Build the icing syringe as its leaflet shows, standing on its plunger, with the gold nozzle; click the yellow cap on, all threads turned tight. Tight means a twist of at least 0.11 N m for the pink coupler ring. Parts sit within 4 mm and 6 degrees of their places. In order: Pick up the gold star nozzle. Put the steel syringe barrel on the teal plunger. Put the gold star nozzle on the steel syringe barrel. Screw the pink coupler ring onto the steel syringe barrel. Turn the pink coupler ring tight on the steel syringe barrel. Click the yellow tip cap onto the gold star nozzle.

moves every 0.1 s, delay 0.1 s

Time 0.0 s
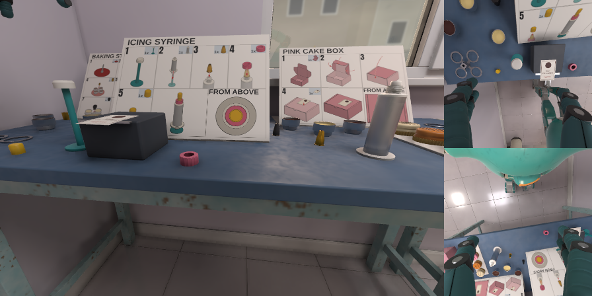C519 R519440278499600501403499524126t500425646i512574647m488574647e587406259 L419466342501600500597500476126t500575645i512426647m488426647e381430281

hold
B505500500
B518499500
B534499499
B544499499
B545499499
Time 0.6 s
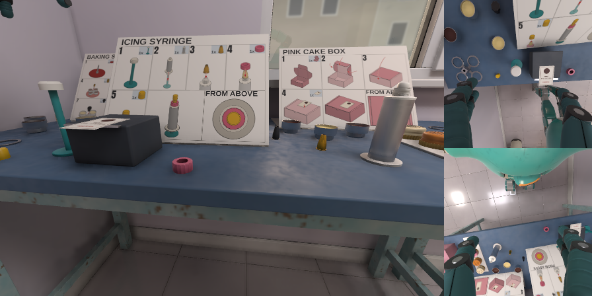C519 R519440277500600501403499524126t500425646i512574647m488574647e587406258 L419466342501600501597500476126t500575645i512426647m488426647e380430279

B535499500
B517499500
hold
hold
hold
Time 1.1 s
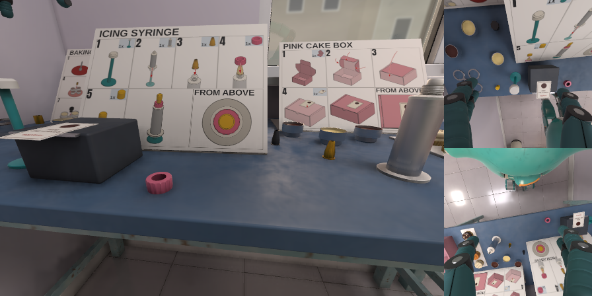C519 R519440278499600500403499524126t500425646i512574647m488574647e588406260 L419466342500600500597500476126t500575645i512426647m488426647e381430281

hold
hold
hold
hold
R506503500500501500500t500506500i500494500m500494500 L507502499t500493500i500507500m500507500
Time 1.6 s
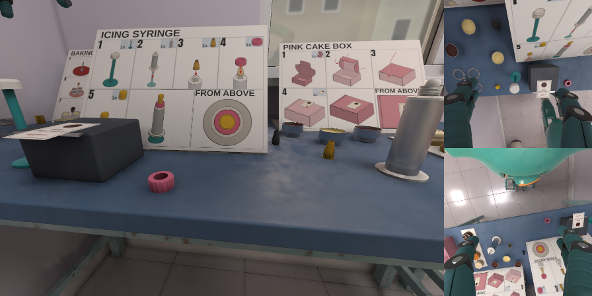C519 R519440278499600501403499524126t500425646i512574647m488574647e587406259 L419466342501600500597500476126t500575645i512426647m488426647e381430281

R514508502500502500500t500512500i500488500m500488500 L516505500500499500500t500488500i500512500m500512500
R526515504500503500500t500511500i500489500m500489500 L529508499500498500500t500489500i500511500m500511500
R536521505500504500500t500509499i500490499m500490499 L541511498500498500500t500491500i500511500m500511500
R546525505500506500500t500507500i500489500m500489500e539520484 L552514497500497500500t500493500i500511500m500511500
R552529506500507500500t500506500i500489500m500489500e543523478 L559517497500497500500t500494500i500511500m500511500
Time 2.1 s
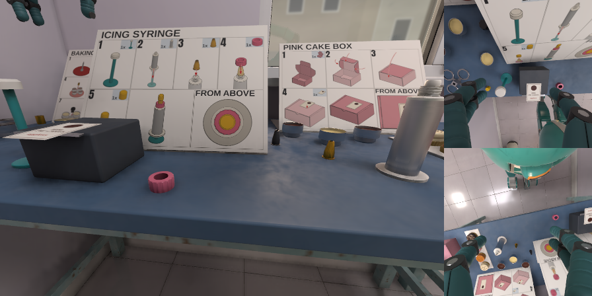C519 R532447279499600501404499529102t500439646i512558647m488558647e597411257 L433471341500600500598500478102t500561646i512441647m488441647e384428284

R554530506500506500500t500506500i500488500m500488500e542526476 L561517497500497500500t500494500i500511500m500511500
R554530506499506500500t500507500i500496500m500496500e537526474 L561517497500497499500t500494500i500511500m500511500e533492524
R554531506499507499500t500507500i500496500m500496500 L561518497500497499500t500493500i500511500m500511500e536495525
R553530506500507499500t500508500i500497500m500497500 L561518497500496500500t500492500i500511500m500511500e541494524
R548527506500506499500t500502500i500494500m500494500 L561516497501496500500t500491500i500512500m500512500e544493521
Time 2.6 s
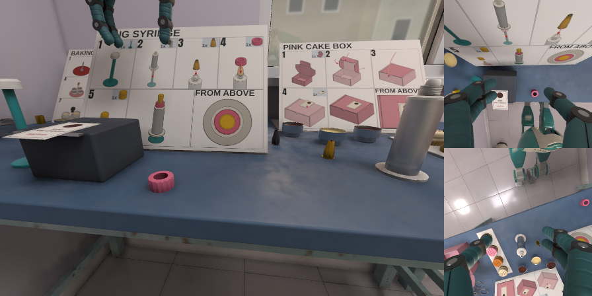C519 R561464282499600500409500541081t500449646i512547647m488547647e618424244 L466480339500600500599500484075t500551646i512458647m488458647e401423297

R541523505500505500500i500499500m500499500 L561517497501497499500t500491500i500511500m500511500e547496520
R528517503500504500500t500501500i500498500m500498500 L561518497500497499500t500491500i500505500m500505500e549498517
R517510502t500510499i500493499m500493499 L561518497500497499500t500490500i500504500m500504500e553501516
R508505501500501499500t500503500i500501500m500501500 L561517497500497499500t500489500e554505513
L561517497500497499500t500495499i500507499m500507499e556507510
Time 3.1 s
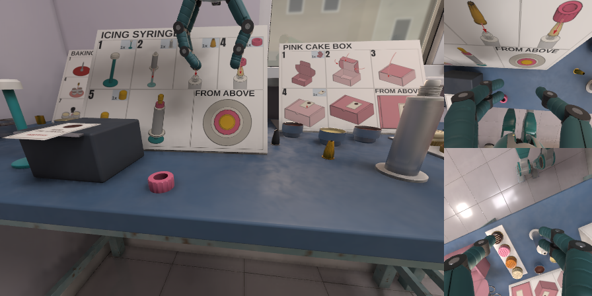C519 R577473284499600500412500548067t500456646i512541646m488541646e627433232 L499490338500600500600500490050t500537646i512470647m488470647e428421307

Rt500497500 L561518497500496500500t500497500i500501500m500501500
L561517497501496500500t500494499i500504499m500504499
L561518497501497499500t500497500i500498500m500498500
L560518497501497499500
L555521497501497500500
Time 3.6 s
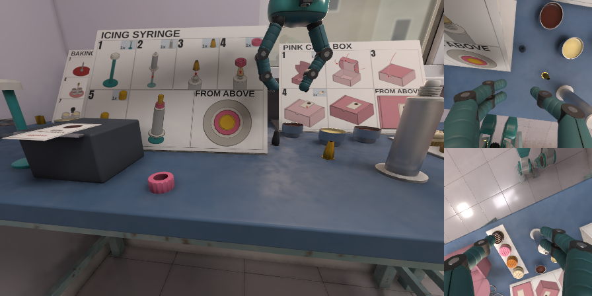C519 R577474284500600500412500548074t500454646i512545647m488545647e627433232 L532499336500600500600500497039t500529645i512473646m488473646e460428310

L549525498501497500500i500499500m500499500
L537528499501497499500
L524529499500498499500
L511524500
L504516501501499500500
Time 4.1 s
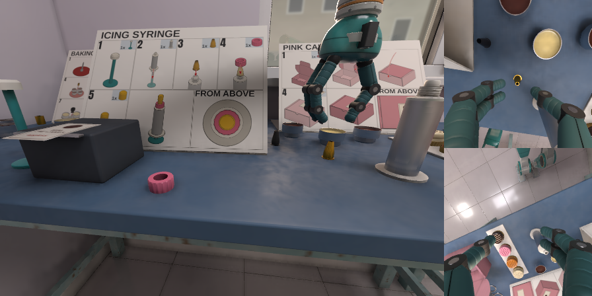C519 R577474284500600500412500548074t500454646i512545647m488545647e627433232 L552513335500600499600500502041t500529646i512472646m488472646e484443306

L500508501
L500503500
hold
hold
L499503499t500495500i500505500m500505500
L498507497500500499500
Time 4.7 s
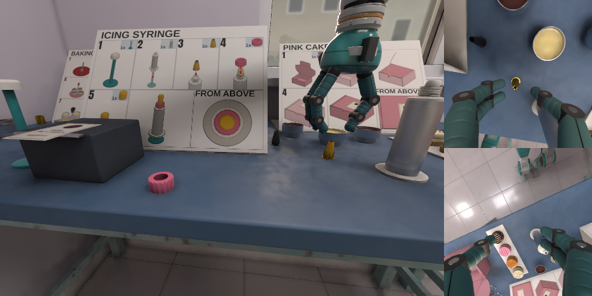C519 R577474284500600500412500548074t500454646i512545647m488545647e627433232 L553516335500600500600500502040t500529646i512472646m488472646e485446306

L498513496t500495500i500505500m500505500e497501503
L498518497t500495500i500505500m500505500e499504502
L499521497t500495500i500505500m500505500e500508502
L500520499t500495500i500505500m500505500e503509501
L500517499t500495500i500505500m500505500
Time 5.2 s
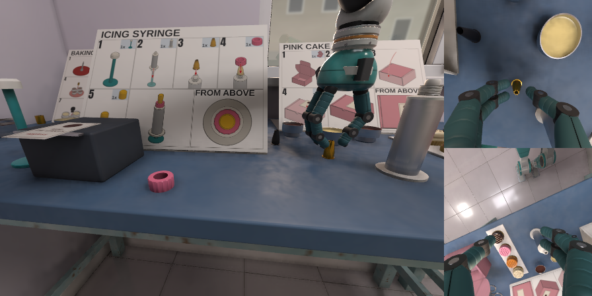C519 R577473284500600500412500548074t500454646i512545647m488545647e627433232 L552525333500600500600500502024t500521646i512480646m488480646e484447307

L500508500t500495500i500505500m500505500
L500505500t500495500i500505500m500505500
Lt500495500i500505500m500505500
Lt500495500i500505500m500505500
Lt500500499i500505500m500500499
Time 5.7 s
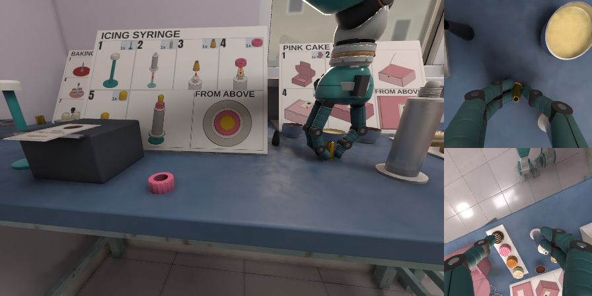C519 R577474284500600500412500548074t500454646i512545647m488545647e627433232 L552529333500600500600500502011t500514646i512486647m488486647e484450307

Lt500495498i500503499m500503499
Lt500490496i500506497m500507497
hold
hold
L500493500i500507497m500508497
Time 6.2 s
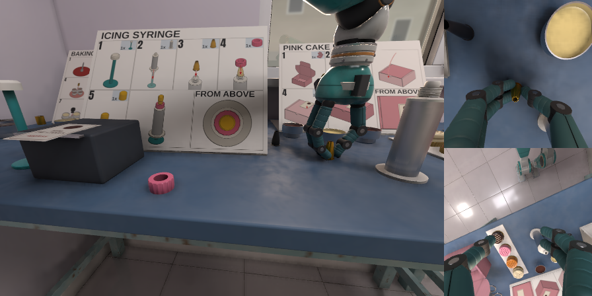C519 R577474284500600500412500548074t500454646i512545647m488545647e627433232 L552529333500600500600500502008t500513645i512487646m488487646e484450307

R500500501 L499485500
R499501506 L497473500t500491496
R498502512500501500500 L492465500
R496503523500503500500 L482460502499502500500
R493504533500504500500 L470461503499503500500t500490496
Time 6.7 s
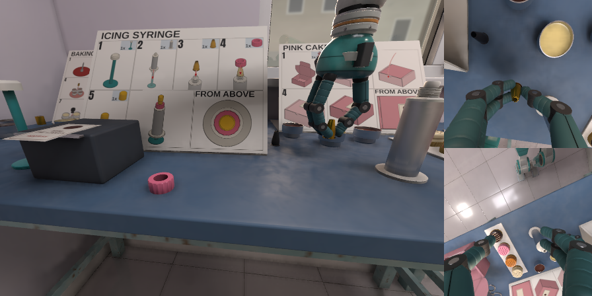C519 R577474288500600500413500549074t500454646i512545647m488545647e626433234 L550516333501600500600499502008t500512645i512488646m488487646e482444307

R491506544501505500500 L458466503500504500500i500508497m500509497
R491509549501506500500 L448471503500505500500
R492515546501506500500 L444475504499505501500t500489495i500509497m500510497e445474503
R493520538501506500500 L443476504499505501500t500488494i500509496m500510496
R495523526501505499500e489504519 L443476503499505501500
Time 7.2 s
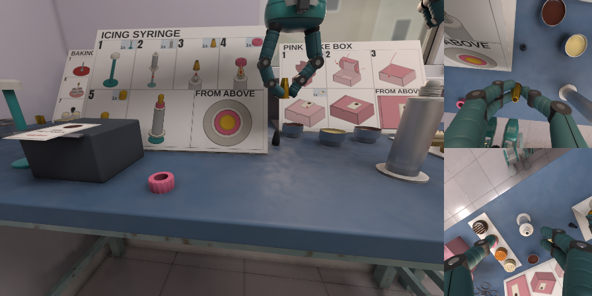C519 R573479311500600500418500557074t500454646i512545647m488545647e619433252 L525499335501600500600499494008t500512645i512488646m488487646e458428311

R497522516501504500500e494504511 L443475504499505500500t500488495
R499518508501503500500 L443476504500505500500
R500513502 L443476504500505501500
R500506500 L444475504499506501500e452493486
R500502499 L445477504499506501500
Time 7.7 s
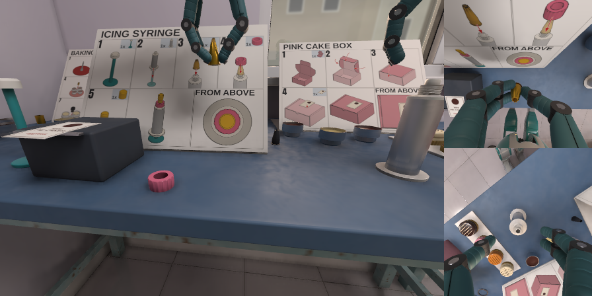C519 R572488317500600500422500562074t500454646i512545647m488545647e616436258 L494486337501600500599499484007t500512645i512488646m488487646e428421307

L451479503500504501500
L459484503500503501500
L472488502499503500500
L484492501
L493496501500501501500
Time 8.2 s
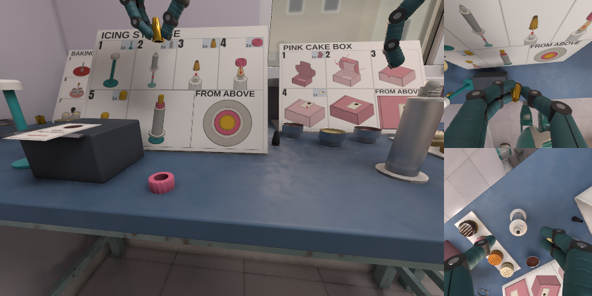C519 R572489317500600501422500562074t500454646i512545647m488545647e616437258 L472477338501600500597499477007t500512645i512488646m488487646e408421300

hold
hold
R500504500t500504500i500496500m500496500
R500510500t500505500i500495500m500495500
R500519500t500505500
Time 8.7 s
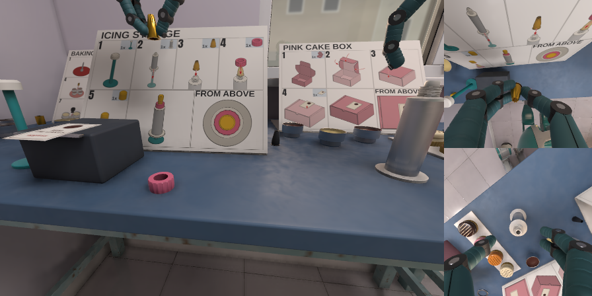C519 R572490317500600501422500562070t500456646i512543647m488543647e616437258 L471476339500600500597500476007t500512645i512488646m488487646e407421300

R500525499499501500500t500505500i500495500m500495500
R500528499t500505500i500495500m500495500
R500527499t500505500i500495500m500495500
R500520500t500505500i500495500m500495500
R500513500t500505500i500495500m500495500
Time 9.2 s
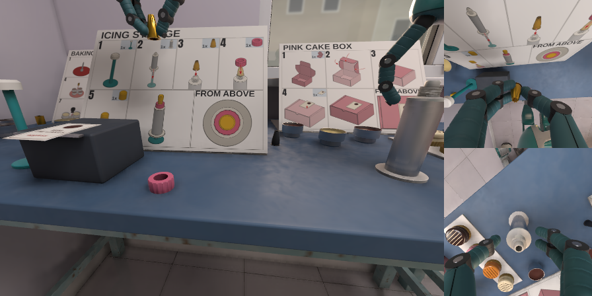C519 R572503317500600500422501563056t500463646i512536647m488536647e617442259 L471477339500600500597500476007t500512645i512488646m488487646e407421300

R499506500t500505500i500495500m500495500
Rt500505500i500495500m500495500
Rt500505500i500494500m500494500
Rt500505500i500494500m500494500
Rt500505500i500494500m500494500
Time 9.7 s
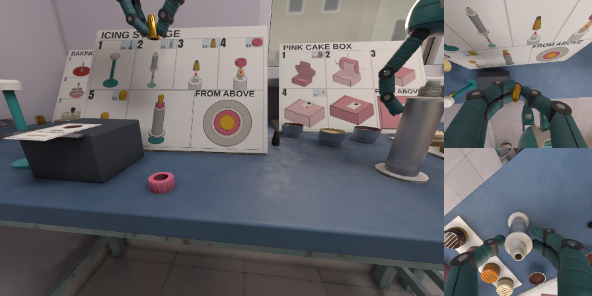C519 R571506317500600500422500563040t500471646i512528647m488528647e618443259 L471477339500600500597500476007t500512645i512488646m488487646e407421300

Rt500505500i500494500m500494500
Rt500500499i500494500m500499500
Rt500503499i500497499m500497499
Rt500510497i500494498m500492498
Rt500517495i500491496m500488496
Rt500514496i500492497m500491497
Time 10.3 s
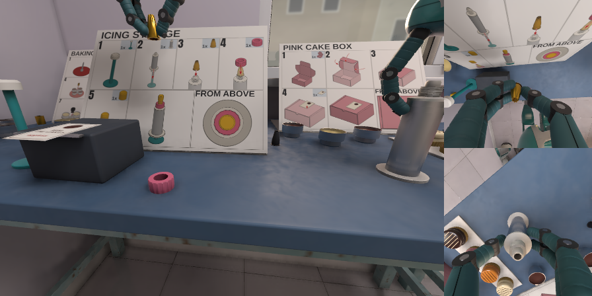C519 R571505317500600500422500563034t500473645i512523647m488525647e618443259 L471477339500600500597500476007t500512645i512488646m488487646e407421300

Rm500490497
R500499500i500491498
R500494500
R500487500
R499476501t500513496m500489497
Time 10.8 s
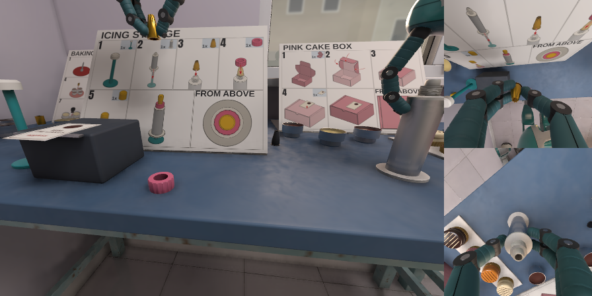C519 R571505317500600500422500563033t500474645i512523646m488525647e618443259 L471477339500600500597500476007t500512645i512488646m488487646e407421300

R498466502500501500500t500514496i500490497e494485500
R492457504500503500500t500515496i500489497m500488497e490480502
R486452507500506500500t500517494i500488496m500486496
R479452511500509500500
R472457515500511500500
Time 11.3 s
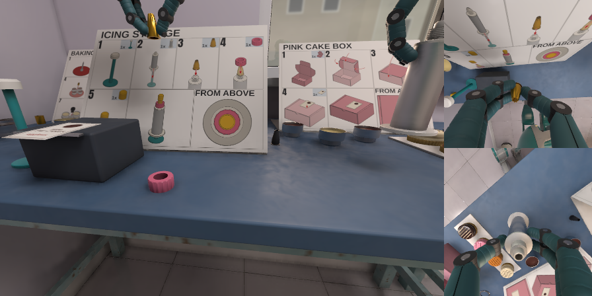C519 R568485319500600500425500566032t500475645i512523647m488525647e614435260 L471476339500600500597500476007t500512645i512488646m488487646e407421300

R465464518500513500500t500516495
R460471520500514500500e460482524
R456479523500514499500e455485525
R455486523500513499500e454490523
R460492521500511500500e458495520
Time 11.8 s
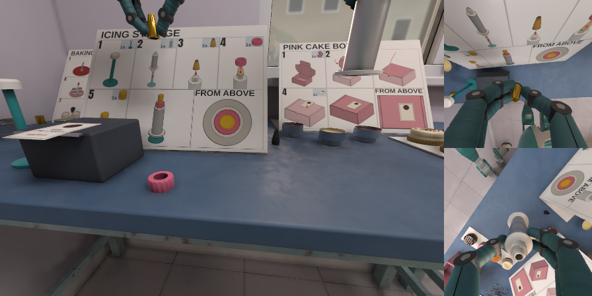C519 R549467328500600500443500582032t500475645i512523646m488525647e594426272 L471476339500600500597500476007t500512645i512488646m488487646e407421300

R467495518500509500500e463497515
R478496512501507500500
R486498507501504500500 L500500499
hold
L500500500
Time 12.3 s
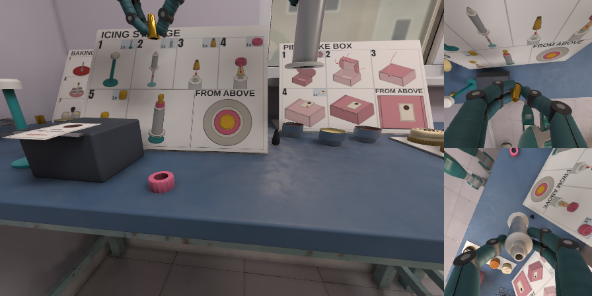C519 R534464337500600500456501590032t500475645i512523646m488525647e577424280 L471476339500600500597500476007t500512645i512488646m488487646e407421300

R500499500
hold
hold
B499502507
B498505519
B497508532
